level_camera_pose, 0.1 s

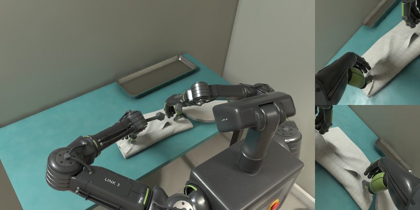R 94 922 940, -1 100 0, -73 -1 69, 13, tips 16 34 123, 21 63 125, 4 61 125, -13 63 122, -28 64 109. L -79 923 815, 0 100 0, 41 0 -91, 14, tips 16 -34 124, 21 -64 126, 4 -62 125, -13 -64 122, -28 -63 109. Base. Camera 974, 2 67 74, 100 -3 0
R524730485499600500427499569013t500500500i500500500m500500500r500500500l500500500 L480731454500600500541500409014t500500500i500500500m500500500r500500500l500500500 B500500500

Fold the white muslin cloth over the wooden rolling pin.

R522731488499600501427499569027t500492501i500504500m500506501r500503499l501505499 L478731456500600500541500409027t500508501i500497500m500495500r500497500l501494499
